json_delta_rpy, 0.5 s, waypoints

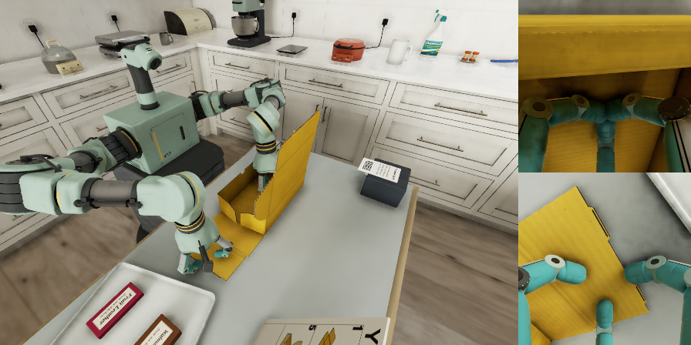R 528 -287 14, 0 10 -99, -87 -48 -5, 41, tips 0 -28 133, 25 15 133, -24 14 133. L 551 0 13, 19 -7 -98, 87 48 13, 0, tips 0 8 131, 5 -3 130, -7 -2 130. Base. Camera 812 -484 555, -41 64 -64, 84 54 -1

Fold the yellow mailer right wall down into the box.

{"right": {"position": {"x": 0.2, "y": 3.4, "z": -3.3}, "rotation": {"roll": 0.5, "pitch": 0.3, "yaw": 0.0}, "grip": 0.28, "thumb": {"thumb_x": 0.0, "thumb_y": 0.1, "thumb_z": 0.0}, "index": {"index_x": -2.0, "index_y": -1.0, "index_z": 1.1}, "middle": {"middle_x": 0.0, "middle_y": 0.0, "middle_z": -0.9}}, "left": {"position": {"x": 2.3, "y": -0.4, "z": -17.3}, "rotation": {"roll": -0.1, "pitch": -0.4, "yaw": 0.0}, "grip": 0.10, "thumb": {"thumb_x": 0.0, "thumb_y": -17.8, "thumb_z": -13.1}, "index": {"index_x": -21.1, "index_y": 11.1, "index_z": -21.2}, "middle": {"middle_x": 22.2, "middle_y": 12.4, "middle_z": -20.3}}, "base": {"forward": 0.0, "left": 0.2, "turn_left": 0.0}}
